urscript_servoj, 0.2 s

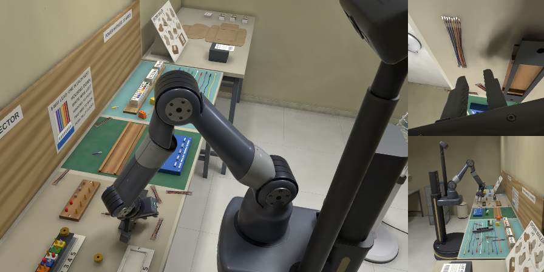R joints -16 50 100 -34 58 117, 405 -10 41, -20 -56 -81, 93 16 -33, 24. Torso joints 516. Base. Camera 175 737 922, 9 -80 -59, -98 -16 8
servoj([-0.2839, 0.8763, 1.7381, -0.5957, 1.0173, 2.0402])
rq_move(200)
set_torso([0.516])
set_base([0.000, 0.000, 0.0000])

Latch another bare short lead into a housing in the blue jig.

servoj([-0.2470, 0.7373, 1.8635, -0.6009, 0.8457, 2.0907])
rq_move(171)
set_base([0.000, 0.000, 0.0001])
